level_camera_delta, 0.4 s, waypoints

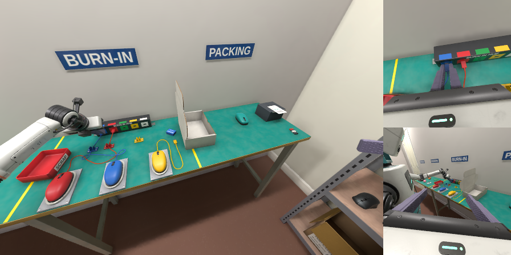R 311 164 111, -90 18 39, 43 26 86, 128. L -476 436 508, -19 78 59, 95 0 31, 14. Camera 1279, 0 62 78, 100 0 0

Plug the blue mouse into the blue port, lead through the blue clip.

R499500503500500500500 L497500510504500501486
